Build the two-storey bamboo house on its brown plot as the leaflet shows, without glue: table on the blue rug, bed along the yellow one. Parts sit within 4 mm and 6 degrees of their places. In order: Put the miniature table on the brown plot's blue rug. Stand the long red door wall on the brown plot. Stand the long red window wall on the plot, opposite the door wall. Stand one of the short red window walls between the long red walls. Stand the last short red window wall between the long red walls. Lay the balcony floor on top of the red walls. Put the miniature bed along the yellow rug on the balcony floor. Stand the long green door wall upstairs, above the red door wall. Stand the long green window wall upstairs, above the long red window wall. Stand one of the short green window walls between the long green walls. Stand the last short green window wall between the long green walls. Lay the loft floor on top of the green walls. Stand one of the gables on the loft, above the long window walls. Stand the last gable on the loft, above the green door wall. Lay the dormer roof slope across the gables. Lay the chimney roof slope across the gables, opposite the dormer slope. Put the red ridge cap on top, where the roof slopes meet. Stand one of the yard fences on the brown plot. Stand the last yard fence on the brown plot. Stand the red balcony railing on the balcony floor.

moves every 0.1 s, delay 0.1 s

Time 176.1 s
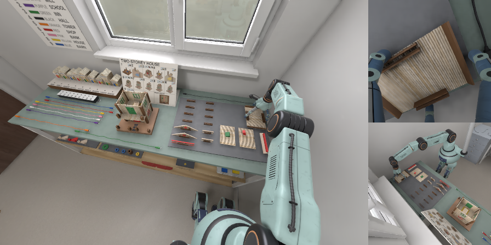C557 R630677384502600506594496534139t500423646i565538646m431540646e592594304

Rt500500501i497498501m505496502
Rt500505503i492496503m509493504
Rt500508503m510493504
R500500500i493496502
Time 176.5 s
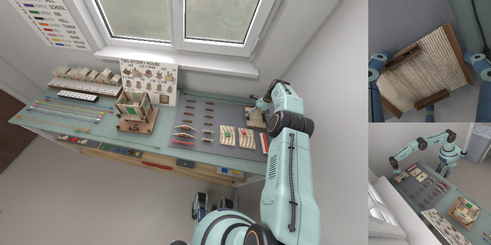C557 R630676384502600506594496534137t500422647i563536647m432540646e592594304

Rm508493503
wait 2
R500490500
R498479500
R488466499
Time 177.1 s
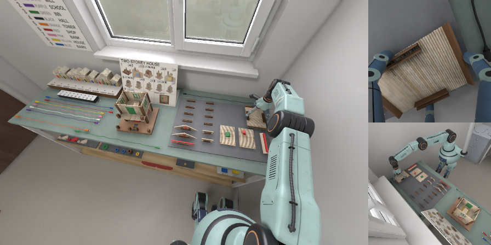C557 R630674384502600506594496534133t500423647i559534648m433540647e592590304

R474459497500498500500t500506501i497499501m507491503
R459460495500489500500
R449468494500480500500
R443474493499476500500
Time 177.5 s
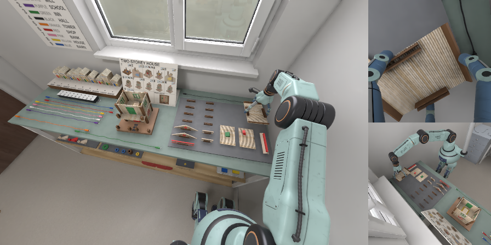C557 R617658383501600507590496544131t500423647i556532649m433540647e583565302

R441479493499477500500
R441482493499478500500m506490503
R441483493499479500500
R440483494499480501500
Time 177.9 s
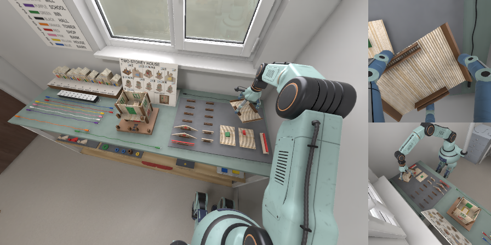C557 R592649380500600507569495572131t500422647i555532649m433540647e570550298

R440483494500480501500
R440483493500480501500
R440483493499480501500
R440484494499480500500
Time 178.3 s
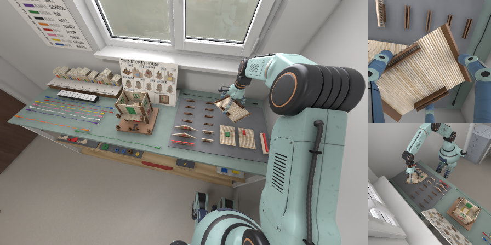C557 R565642377497600507544495589131t500422647i555532649m432539647e559542295

R440484493499480500500
R440483493500480501500
R440484493500480501500
R440484494499480500500
